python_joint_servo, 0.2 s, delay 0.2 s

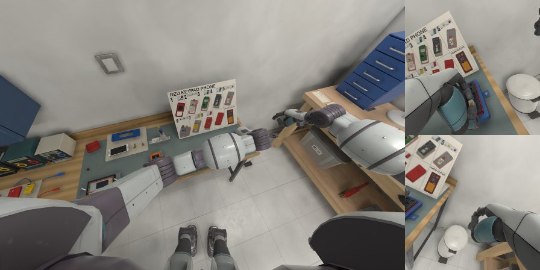R joints 24 67 -30 102 55 -47 18, 616 -461 115, -1 0 -100, 98 17 -1, 0, tips 44 96 117, 40 136 150, 7 50 80. L joints 43 0 -71 89 -4 -99 94, 553 -224 37, 2 -8 -100, -91 -42 1, 8, tips 24 -37 133, 26 -77 135, 9 -54 88. Torso joints 559. Base. Head 2 56. Camera 111 2 758, 56 2 -83, 3 -100 0
right.servo_j([0.420, 1.170, -0.529, 1.788, 0.953, -0.813, 0.317])
right.gripper.move(0.000)
right.move_thumb(0.044, 0.096, 0.117)
right.move_index(0.040, 0.136, 0.150)
right.move_middle(0.007, 0.050, 0.080)
left.servo_j([0.757, 0.007, -1.241, 1.561, -0.074, -1.731, 1.638])
left.gripper.move(0.008)
left.move_thumb(0.024, -0.037, 0.133)
left.move_index(0.026, -0.077, 0.135)
left.move_middle(0.009, -0.054, 0.088)
torso.move(0.559)
base.move(0.000, 0.000, 0.000)
head.move(0.034, 0.977)

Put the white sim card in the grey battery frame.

right.move_index(0.040, 0.135, 0.150)
left.servo_j([0.749, 0.008, -1.244, 1.547, -0.081, -1.715, 1.641])
left.gripper.move(0.005)
left.move_thumb(0.024, -0.038, 0.132)
left.move_index(0.026, -0.076, 0.134)
head.move(0.032, 0.977)
